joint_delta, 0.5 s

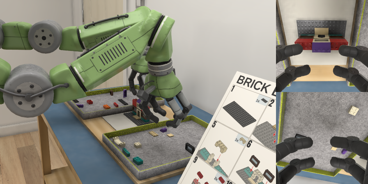R joints 8 -18 72 65 59 -136 -69, 523 -228 101, 22 10 -97, -42 91 0, 24, tips 18 -20 130, 18 20 130, -18 20 131, -18 -20 131. L joints -22 18 59 28 48 -132 -20, 576 3 90, 1 0 -100, 1 100 0, 51, tips 18 31 131, 18 -36 132, -18 -26 131, -18 26 130. Torso joints 674. Base. Camera 113 -865 425, 43 85 -31, 89 -45 1

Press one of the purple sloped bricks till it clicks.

R500500500500500500500499t500500500i500500500m500500500r500500500 L500504518488512481512485t500495500i500510499m500500500r500500500 B500500500
